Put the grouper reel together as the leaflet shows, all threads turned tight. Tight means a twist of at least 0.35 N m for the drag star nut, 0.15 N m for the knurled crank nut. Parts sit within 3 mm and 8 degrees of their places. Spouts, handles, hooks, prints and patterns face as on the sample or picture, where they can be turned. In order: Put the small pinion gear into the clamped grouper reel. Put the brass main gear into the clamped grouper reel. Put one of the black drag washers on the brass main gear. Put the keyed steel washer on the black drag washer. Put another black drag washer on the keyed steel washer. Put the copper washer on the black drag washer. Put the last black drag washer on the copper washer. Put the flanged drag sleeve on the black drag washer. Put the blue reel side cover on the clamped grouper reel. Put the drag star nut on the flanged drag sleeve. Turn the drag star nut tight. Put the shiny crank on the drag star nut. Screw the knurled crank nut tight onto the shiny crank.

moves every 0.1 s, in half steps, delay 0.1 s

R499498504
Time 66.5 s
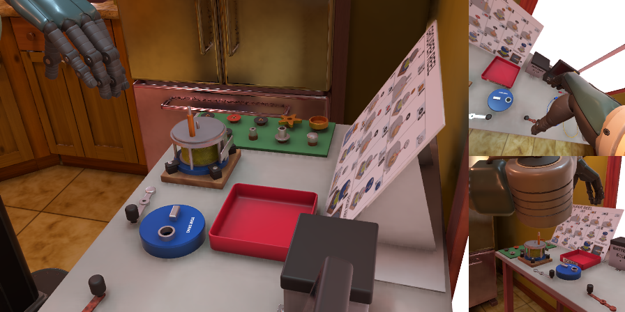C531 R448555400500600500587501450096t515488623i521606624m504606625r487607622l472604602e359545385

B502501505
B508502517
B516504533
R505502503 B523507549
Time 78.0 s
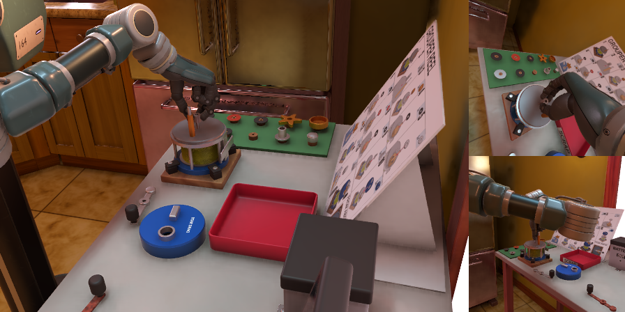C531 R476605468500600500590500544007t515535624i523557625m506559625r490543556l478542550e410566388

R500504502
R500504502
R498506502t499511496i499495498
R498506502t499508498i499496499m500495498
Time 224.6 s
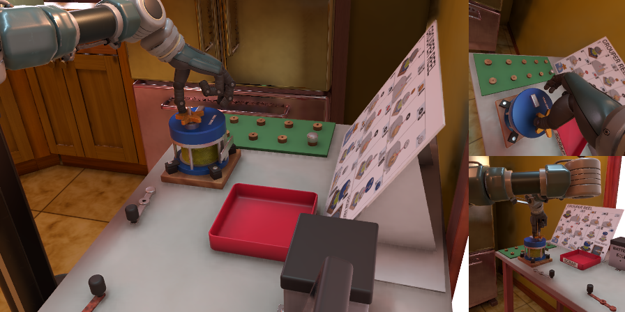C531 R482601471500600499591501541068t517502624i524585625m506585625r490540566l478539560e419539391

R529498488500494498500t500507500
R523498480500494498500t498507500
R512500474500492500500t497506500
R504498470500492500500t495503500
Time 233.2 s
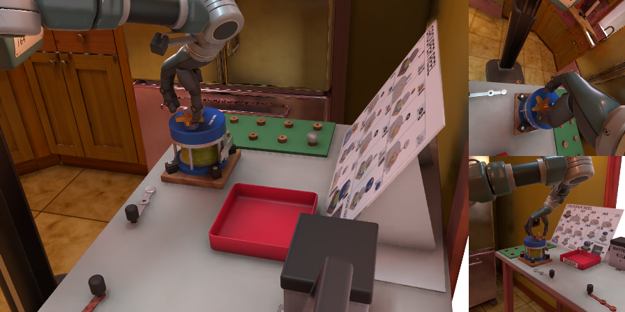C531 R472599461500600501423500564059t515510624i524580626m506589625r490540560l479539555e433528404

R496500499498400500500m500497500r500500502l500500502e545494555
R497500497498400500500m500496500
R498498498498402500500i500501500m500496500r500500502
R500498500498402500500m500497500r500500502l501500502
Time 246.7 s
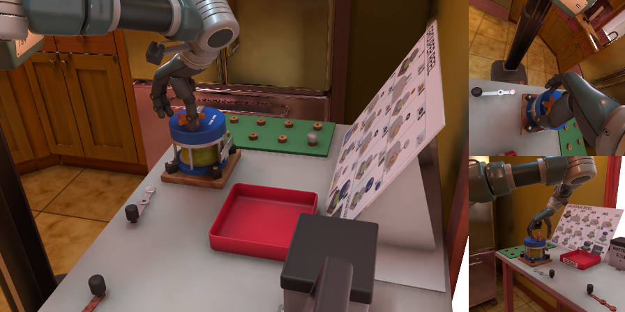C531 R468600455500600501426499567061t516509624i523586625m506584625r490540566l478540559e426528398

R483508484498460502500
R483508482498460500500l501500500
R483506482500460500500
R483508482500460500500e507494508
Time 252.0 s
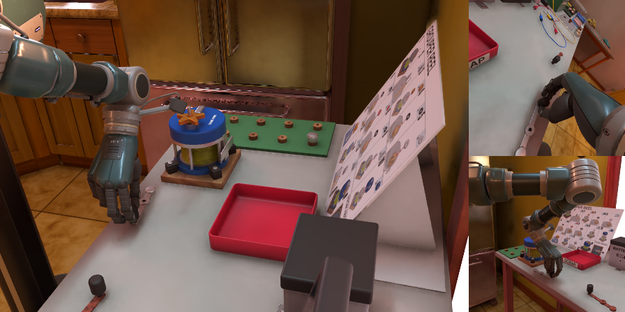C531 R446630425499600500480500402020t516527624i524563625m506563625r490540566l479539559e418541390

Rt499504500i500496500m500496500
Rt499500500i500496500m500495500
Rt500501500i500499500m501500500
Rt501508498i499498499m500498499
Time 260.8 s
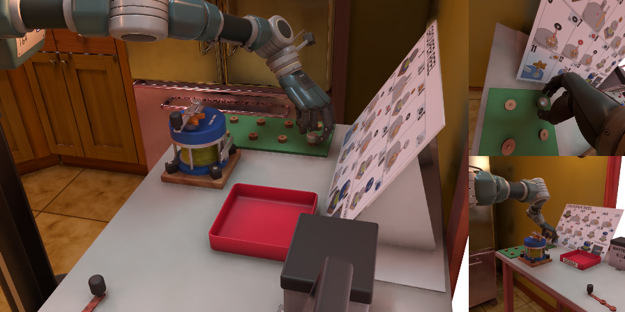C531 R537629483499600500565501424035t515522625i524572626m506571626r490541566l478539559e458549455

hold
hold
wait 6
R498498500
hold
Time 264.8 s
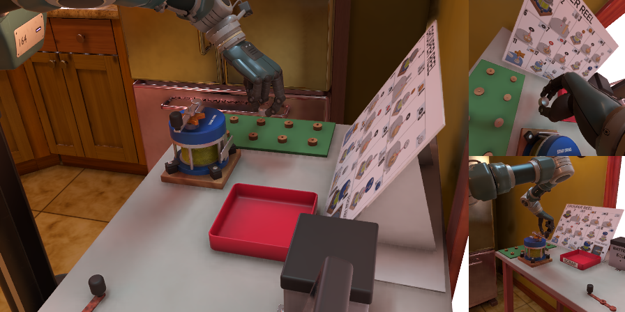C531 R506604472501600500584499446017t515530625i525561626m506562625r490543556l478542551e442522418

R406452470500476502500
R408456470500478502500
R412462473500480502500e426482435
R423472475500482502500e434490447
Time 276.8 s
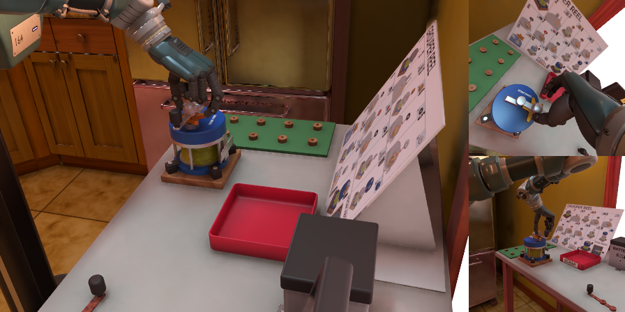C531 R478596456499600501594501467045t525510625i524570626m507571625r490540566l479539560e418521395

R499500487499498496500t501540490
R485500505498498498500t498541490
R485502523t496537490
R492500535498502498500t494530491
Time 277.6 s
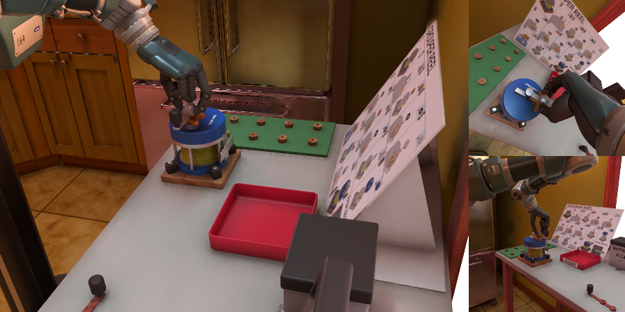C531 R473596461499600500595501469021t515534622i524570626m507571625r490540566l479539560e420521396

Rt501505499i500496499m500497500
R509496504500504498500t500497502i500494500m500495500
R509496506500508498500t500495502
R507498506t501496501i500496500m500495500
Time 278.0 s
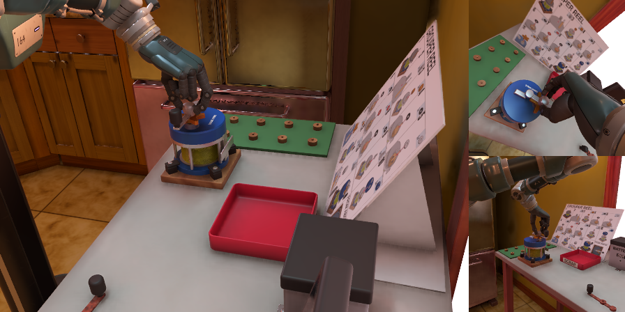C531 R474596461500600500594500467022t513528624i524565626m507566625r490540566l479539560e421520397

Ri500494500m500495500
Rm500495500
R498500502500506500500i500495500m500495500
R498500502500536500500i500494500m500498500e529488529
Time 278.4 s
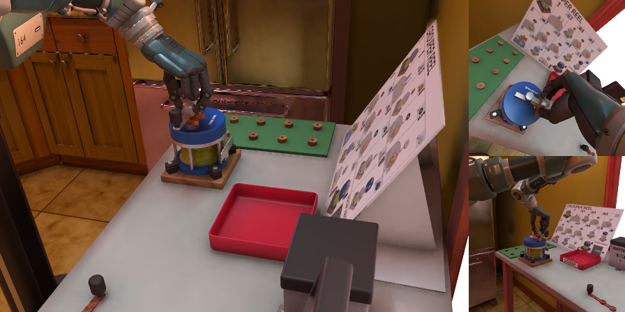C531 R474596461500600500594500465020t514525624i524560626m507562626r490540566l479539560e422520397

R498500502500568500500i500494500m499500500
R499500504498586500500t502511498i498495498m499495498r500500499l500500499
R496500501500588500500t502520494i497493496m499490495r500500497l501500497
R496500499500588500500t503526491i497491495m499485493e547500555
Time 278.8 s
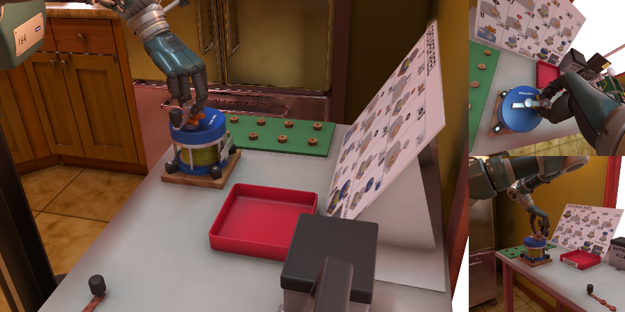C531 R475596462501600500561500421016t514529624i524556625m506562626r490540565l479539558e434518409

R494500499500588500500t503520494i498492497m499486494r500500497
R492498498500588502500t505522493i498492497m499484493r500500497l501500498e535500548
R490498498500588502500t508524491i498492496m499482491l500500498e527488547
R490498500500590502500t510528489i498491496m499480490r500500497l500500498e523496538
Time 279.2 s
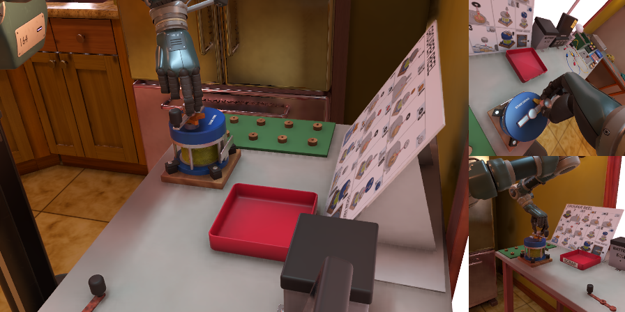C531 R475596461500600500502500400013t508530623i523553624m506563626r490540562l479539555e441517419

R487498501500586500500r500500497l500500498e517508524
R495498503500470500500t514527490i498493497l500501498e494500490
Ri499495498m498477489r500501497l500501498
hold
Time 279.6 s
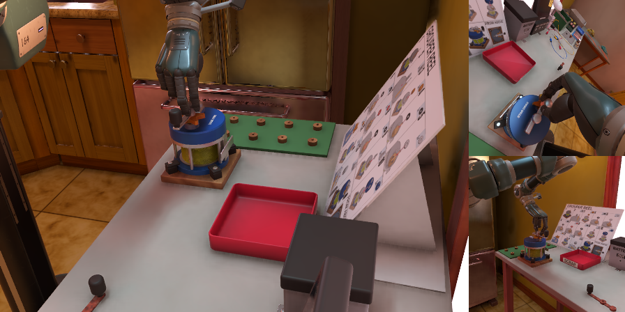C531 R475596461501600500498500400012t515531623i523553624m509563626r491540558l479540553e441517420

Rt505528489i498491496m496477489l500501498
Ri497490496m493477489r499501499
R495498503500516500500
R493498503500550500500e511502515
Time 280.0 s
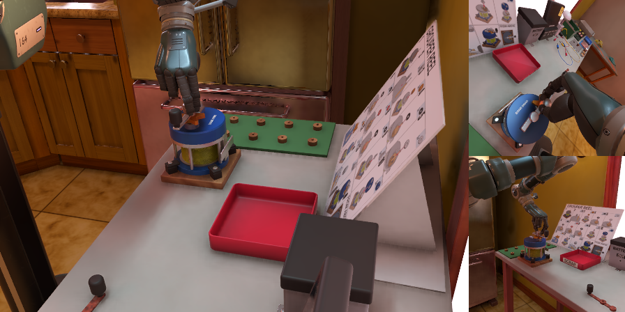C531 R475596461501600499494499400011t515531623i523552624m511562626r490542557l478541551e441517421

R493498503502578500500t505529489i498492497m493476488r500501499l500501500e511490525
R491498502502588500500
R489498504500578500500i499496499m493474486r500501499
R488498508502556500500t504524489i500498499m494476487
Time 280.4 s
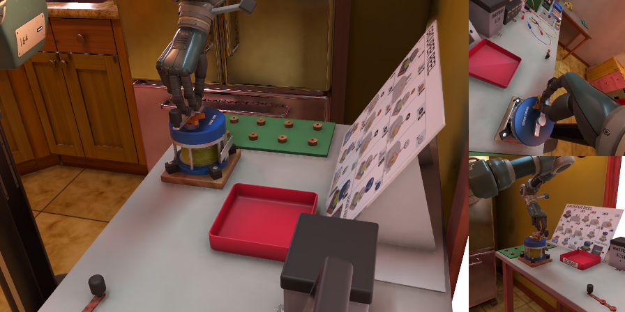C531 R476596460501600498441499419002t519538622i522547622m510563626r490543556l478542551e444517424

R489498512502538500500t500519492i499494497m495476487
R489500512502532500500t499522490m497480491
R492498517504530499500t498518492i497490496m499480492
R494498519504530499500
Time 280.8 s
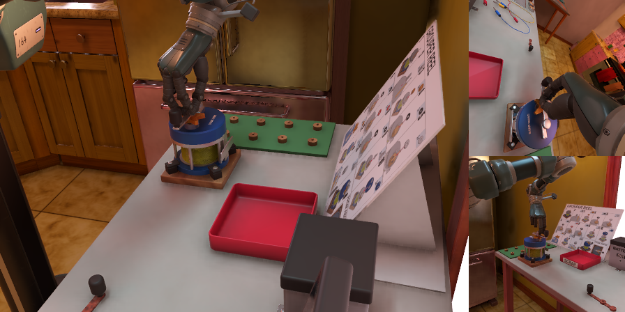C531 R475596459500600498423499437000t522543620i523551624m504560626r490543556l478542551e444519423

R497500516504530499500i497488495m501481491
R497502516504530501500t496515493i498486494m501479490e500504498
R499502516504530499500t496515493
R501502516502530498500
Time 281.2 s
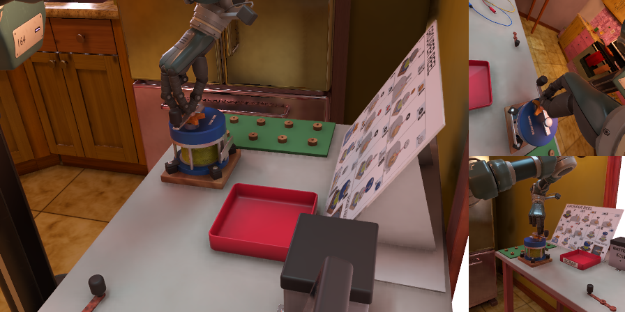C531 R474596459499600498411498455000t525548619i522553625m511560627r490543556l478542551e444519423

R501502515502530498500t494515493i497483493m494479490
R501504515504530499500
R502504517505542497500
R502504517503564497500
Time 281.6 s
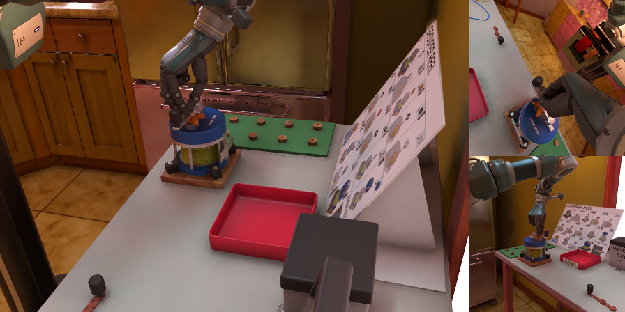C531 R474596459499600498402498478000t525548619i522553626m511560628r490543556l478542551e443521421

R502504517503570497500m494478489
R504504519505556497500
R506504518505540497500t495516493i497481492m495477489
R509502514503534497500
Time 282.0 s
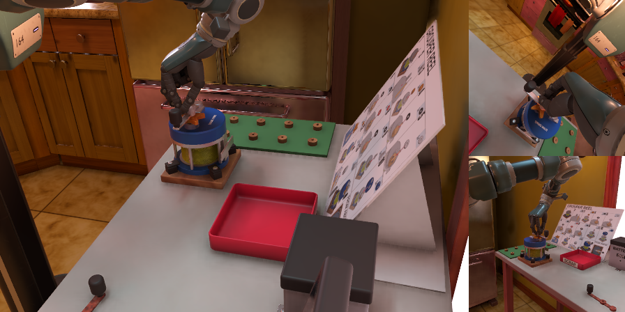C531 R473596460497600498402498518000t527548619i523554626m504559628r490543556l478542551e440522415

R510502512503532495500t492516492
R510504508503532495500t491517491m497477488
R511504506503542495500
R510504508501564494500
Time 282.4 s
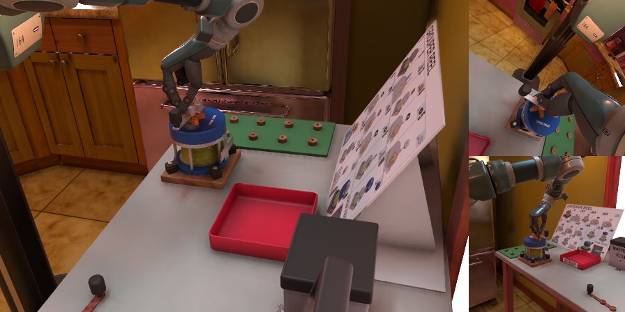C531 R473596461498600499409498542000t530547620i527553626m506559628r490543556l478542551e437523411

R511504506501572496500m499477488
R511504504501558496500
R516502503501540494500
R516502501501534494500
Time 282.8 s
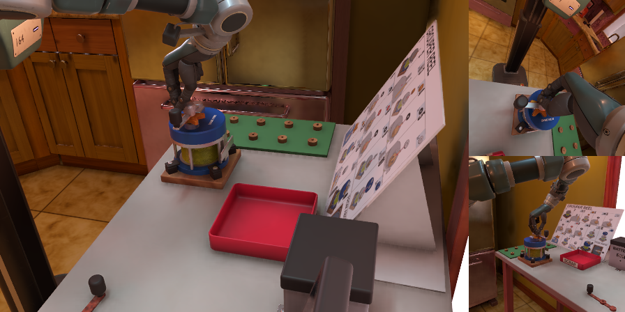C531 R472596462497600499432498574000t530547620i528553626m506557627r490543556l478542551e431523404

R516502499501534494500
R517504498501532494500m498480489
R515504497501526494500
hold
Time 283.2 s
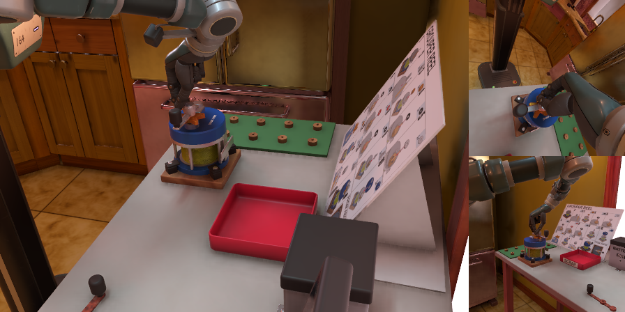C531 R472596463497600500449498586000t530547620i528554627m507555627r490543556l478542551e427523401

R515504495499506496500
hold
hold
R509500498t493515493i492483493m497483491r500500501
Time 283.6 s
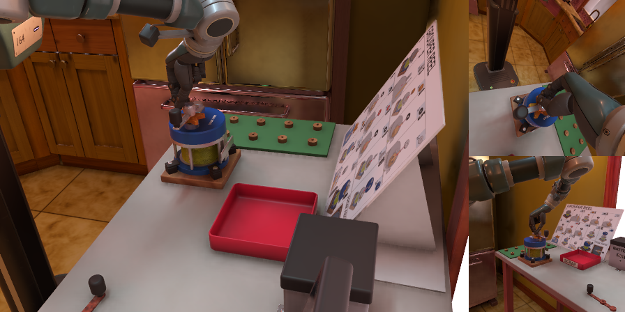C531 R472596463497600500451498587000t530547620i528554627m507555627r490543556l478542551e427523400

R504498501t491502499i495493497m499494495r500500503l501498502
R504492499499494496500t489484504i499507499m498508498r500498508l501498506
R507488497501484496500t490476505i501515499m497515500r500498505l501498507
R509484496501474496500t489475505i501514499m499516499r500499503
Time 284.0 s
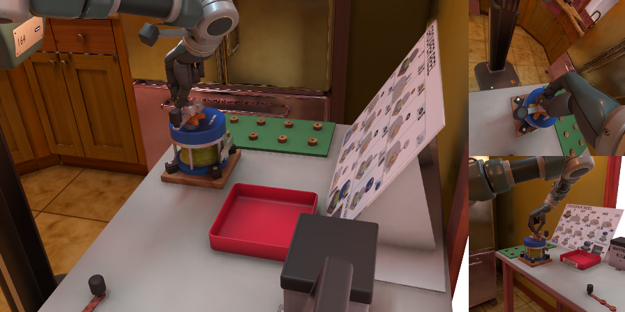C531 R472594463497600500447498585001t528544620i525559626m507561625r490541562l479540556e427523400

R508490493499466496500t487473505i499510500m499509500r500500502l500499503
R508494493499460496500t485477503r500500502l500500502
R501498496500458498500t493495501m500499501r500500502l500500501
R497496497500460500500t499504500r500500502
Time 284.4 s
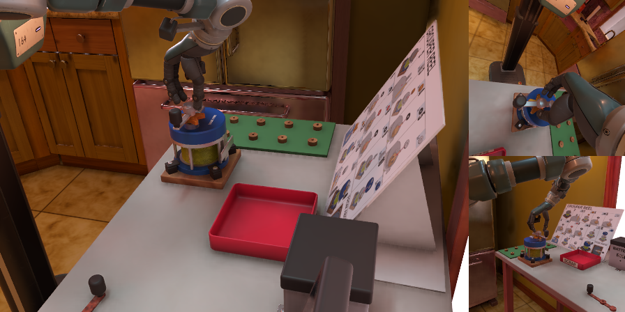C531 R474593461499600500426499568037t513517625i524569626m506570625r490541564l479539559e431523404

R496498499498460500500m500499500e523496525
R498500502498460500500
R499502504500460500500t501502500
R499504504500460500500
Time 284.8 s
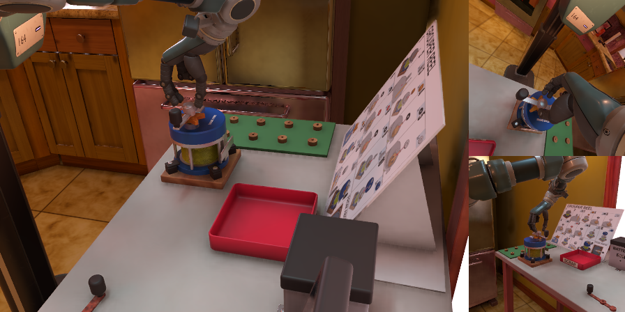C531 R473593461499600500410499543031t514523625i524569626m506569625r490541566l479539559e435522409

R498506502500460500500
R498508502500462500500
R498510502498462500500
R499508504498462500500
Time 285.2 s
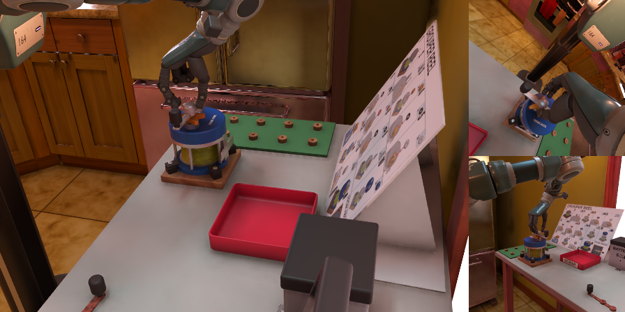C531 R473595461499600500401499516030t515524625i524569626m506569625r490541566l479539559e439523414

R499506504500464500500
R497504503500478500500
hold
R498498502
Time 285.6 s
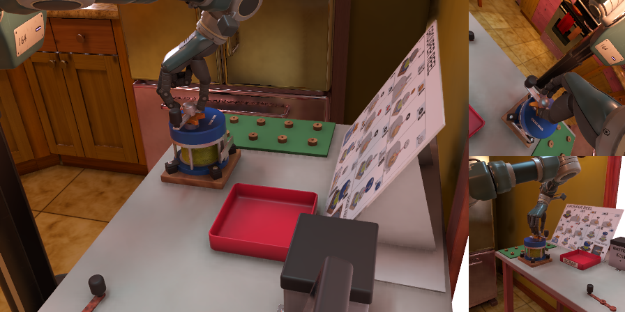C531 R473596461499600499400499499030t515524625i524569626m506569625r490541566l479539559e441524416

hold
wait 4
R499500504
hold
hold
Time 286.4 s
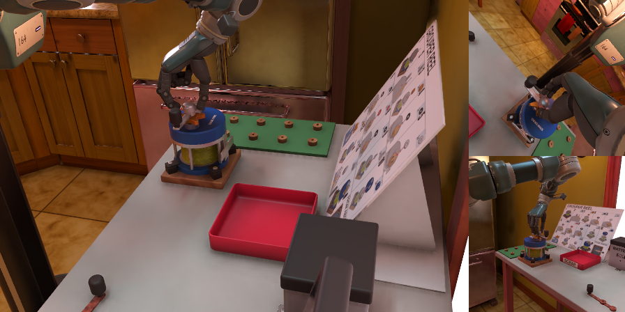C531 R473596461499600499400499499030t515524625i524569626m506569625r490541566l479539559e441524416

hold
R497500503t500505500i500496500m500497500
Rt500507500i500494500m500495500
Ri500494500
Rt500501499i500494499m500495500
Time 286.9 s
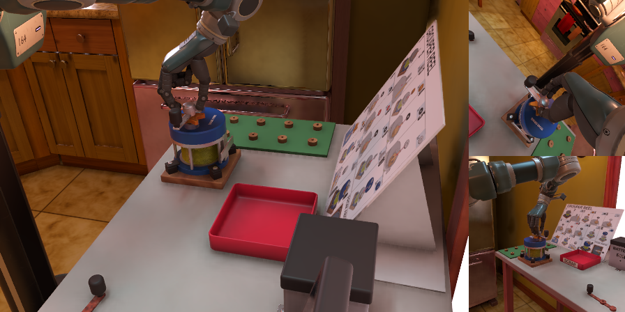C531 R473596461499600499400499499022t515528625i524565626m506566625r490541566l479539559e441524416

R498500502i500494500m500495500
Ri500499500m500495500e501496504
Rt500502500i500499500m500500499
R499500504500498498500t501513497i499495498m500497498r500500499l500500499
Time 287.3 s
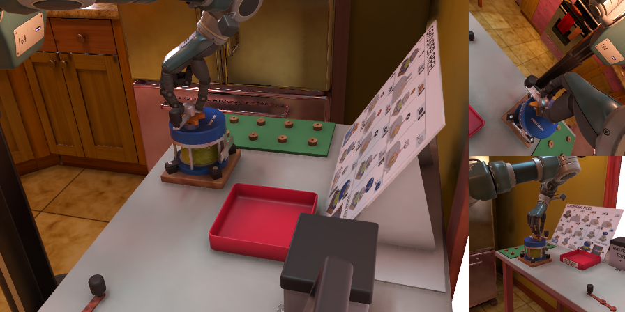C531 R473596461499600499400499499020t515527624i524561626m506561626r490541566l479539559e441523417

Rt502522494i498491497m500493497r500500497l501500497
R498498502500500500500i498490496m500491496
R498498502500504500500t502521493i498489496m499490496r500500497
R497498503500516500500r500500497l501500498
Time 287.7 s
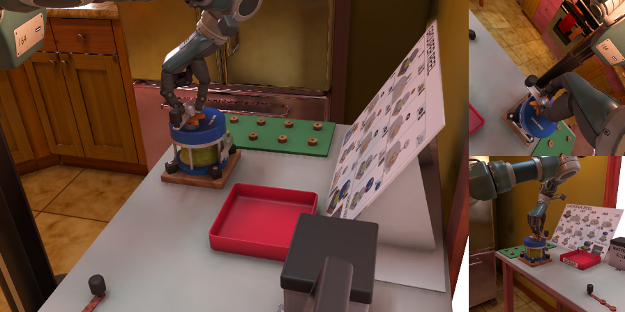C531 R474596461499600500400499499016t514530624i524561625m507562625r490541563l479539557e441523417

R497498503500530500500l500500498
R497498503500536500500t504522493i498489496m500490496r500500497l500500498
R497498503500538500500t506524491i498488495m500488495l500500498
R497498505500538500500t507527490i497487495m500487494r500501497l500501498
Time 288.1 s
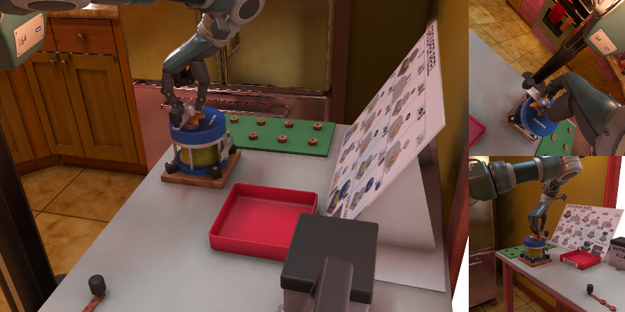C531 R474596461499600500402499520016t511530624i524560625m506562625r490540560l479539554e439524413

R497498505500538500500t509528489i497487495m499486494l500501498
R497498503500540500500l500501498
R497498505500538498500t511528489i497487495r499501498
R497498505500528498500
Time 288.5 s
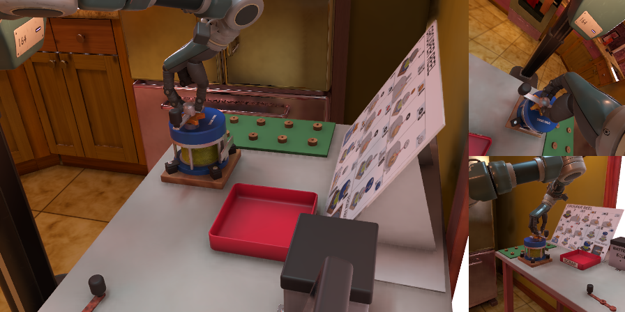C531 R473596461499600499411499546015t509531624i524559625m506562625r490541557l479541552e435524408

R499498506500518500500t513528490l500501499
R498498508500514500500
R498498508500514498500t515528489r500501499
R498500502500498500500
